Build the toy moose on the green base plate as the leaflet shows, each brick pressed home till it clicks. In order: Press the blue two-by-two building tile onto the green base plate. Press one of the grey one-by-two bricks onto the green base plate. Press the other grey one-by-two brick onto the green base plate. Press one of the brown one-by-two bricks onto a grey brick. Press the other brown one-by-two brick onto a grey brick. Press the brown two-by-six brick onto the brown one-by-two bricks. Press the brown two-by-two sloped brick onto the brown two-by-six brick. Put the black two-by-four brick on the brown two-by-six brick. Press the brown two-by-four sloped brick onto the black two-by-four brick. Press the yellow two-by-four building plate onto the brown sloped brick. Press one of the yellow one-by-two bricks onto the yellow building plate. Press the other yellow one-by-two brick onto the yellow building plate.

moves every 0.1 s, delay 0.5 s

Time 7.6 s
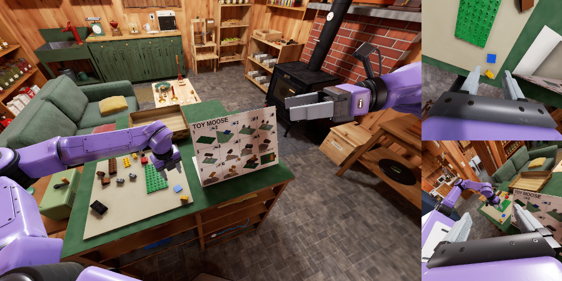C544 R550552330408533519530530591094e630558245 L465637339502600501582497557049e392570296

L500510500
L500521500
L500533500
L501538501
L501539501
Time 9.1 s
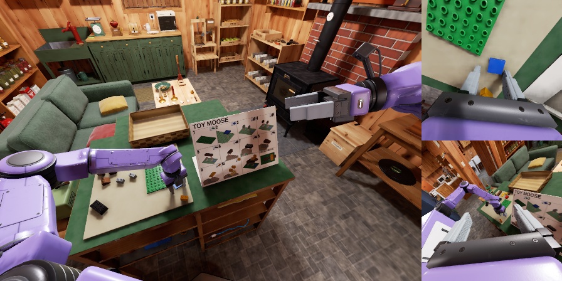C544 R550552330408533519530530591094e631558246 L466663339500600500579500561049e397578301

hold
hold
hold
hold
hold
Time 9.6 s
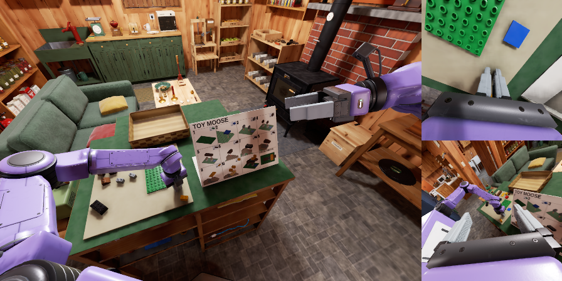C544 R550552330408533519530530591094e631558246 L466664339500600500579500561008e397578301

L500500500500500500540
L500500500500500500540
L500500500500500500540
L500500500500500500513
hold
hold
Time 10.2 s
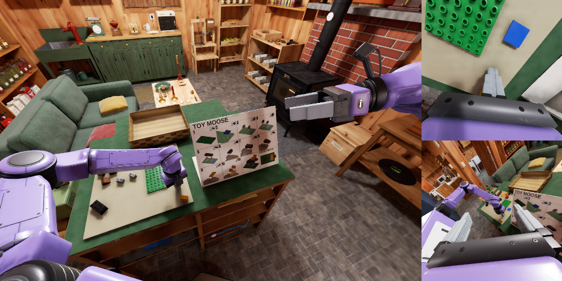C544 R550552330408533519530530591094e631558246 L466664339500600500579500561000e397578301

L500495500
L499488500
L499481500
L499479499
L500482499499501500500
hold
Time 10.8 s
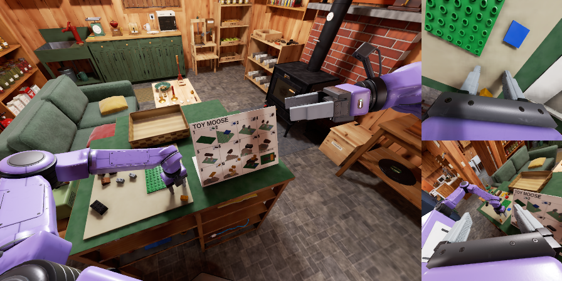C544 R550552330408533519530530591094e631558246 L466664339500600500579500561050e397578301

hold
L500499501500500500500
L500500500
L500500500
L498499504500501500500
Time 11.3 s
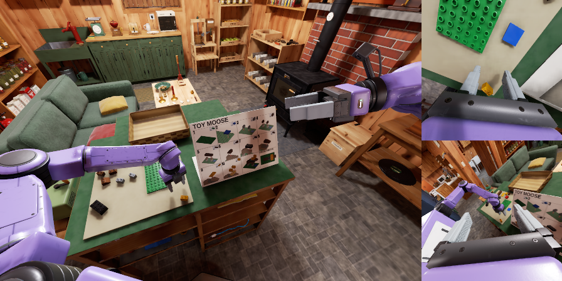C544 R550551330408533519530530591094e631558246 L466657339500600500579500561050e396575300

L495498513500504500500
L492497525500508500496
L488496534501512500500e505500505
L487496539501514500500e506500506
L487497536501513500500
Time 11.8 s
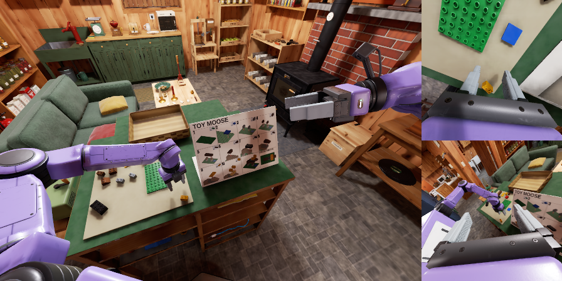C544 R550552330408533519530530591094e631558246 L466656339500600500579500561050e396575300

L489500530500511500500
L491504523500508500500
L494505515500505500500
L497504508501503500500
hold
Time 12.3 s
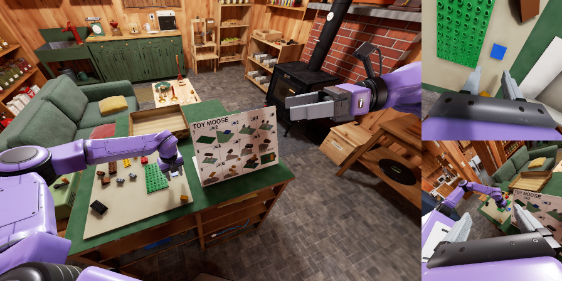C544 R550551330408533519530530591094e631558246 L461654351500600500587500549046e397574302

hold
hold
L500508500
L501516500
L501521499499500500500
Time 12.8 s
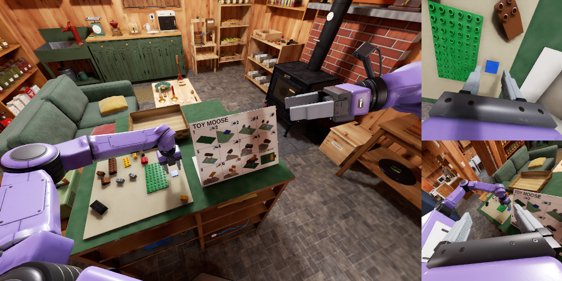C544 R550551330408533519530530591094e631558245 L459656359500600500592500540046e400575304

L501520499
L500514499
hold
hold
L500500500
